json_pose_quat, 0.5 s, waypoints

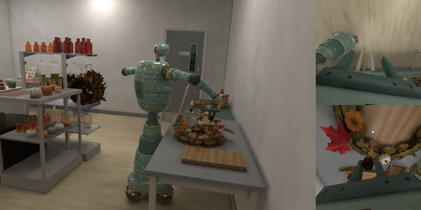R 308 -497 150, 7 26 -96, -96 27 1, 31. L 195 500 324, 0 0 -100, 83 55 0, 80. Base. Camera -1073 -1949 683, 49 85 -22, 87 -49 4
{"right": {"position": [0.308, -0.497, 0.150], "rotation": [0.106, -0.599, 0.789, 0.085], "gripper": 0.031}, "left": {"position": [0.195, 0.500, 0.324], "rotation": [0.001, 0.473, 0.881, -0.001], "gripper": 0.080}, "base": [0.000, 0.000, 0.000]}

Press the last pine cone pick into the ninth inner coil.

{"right": {"position": [0.306, -0.501, 0.130], "rotation": [0.104, -0.600, 0.789, 0.080], "gripper": 0.022}, "left": {"rotation": [0.000, 0.473, 0.881, -0.002]}}
